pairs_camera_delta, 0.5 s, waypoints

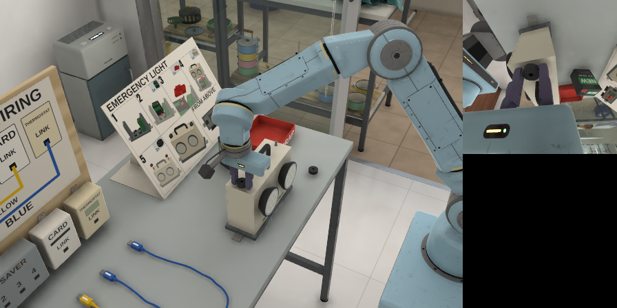R 13 59 1120, 4 78 63, -86 -30 42, 26. Camera 928, -4 -77 -64

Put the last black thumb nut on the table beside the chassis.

position x=+0 y=+2 z=-3 rotation rx=-0.6 ry=-10.8 rz=-8.9 grip=-11
